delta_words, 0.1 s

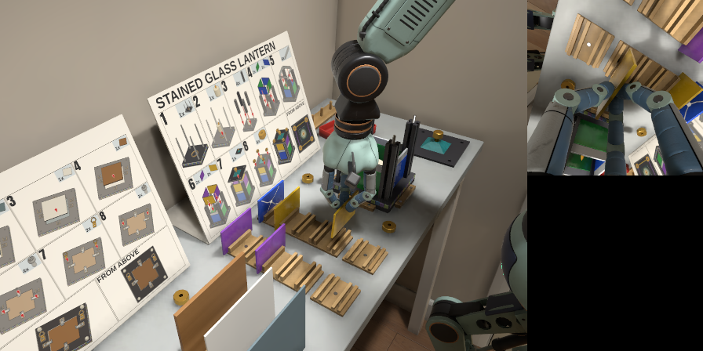R 131 515 631, 0 100 0, -80 0 60, 1, tips 0 -10 147, 5 5 146, -7 5 145. Base. Camera 1396, -2 58 81, 100 3 0

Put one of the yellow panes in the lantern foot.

R right 26 up 35 away 11 tipaway 0 close 1t500514492i487487490m512489491 B500500500
